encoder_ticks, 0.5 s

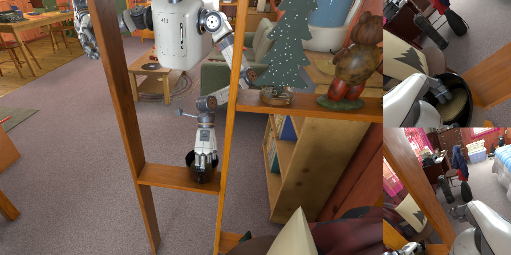R joints 61 61 -36 123 -93 59 -106, 424 -65 1081, -7 82 -58, 100 6 -3, 96, tips 15 -12 123, 21 106 124, 4 106 125, -13 107 122, -28 104 102. L joints 9 39 -22 99 15 -66 43, 453 283 694, -4 3 -100, -96 -28 3, 42, tips 15 -18 124, 23 -76 125, 6 -75 125, -10 -40 66, -21 -39 60. Torso joints 508. Camera 993 485 1270, -74 -33 -58, -40 92 -1
2737,2737,1634,3449,995,2722,839,96,15,-12,123,21,106,124,4,106,125,-13,107,122,-28,104,102,2153,2497,1795,3173,2215,1292,2543,42,15,-18,124,23,-76,125,6,-75,125,-10,-40,66,-21,-39,60,508

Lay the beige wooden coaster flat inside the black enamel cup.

2737,2737,1634,3449,995,2722,839,96,15,-12,123,21,106,124,4,106,125,-13,107,122,-28,104,102,2168,2502,1797,3188,2233,1253,2532,43,15,-18,124,23,-76,125,6,-75,125,-10,-40,66,-21,-39,60,508
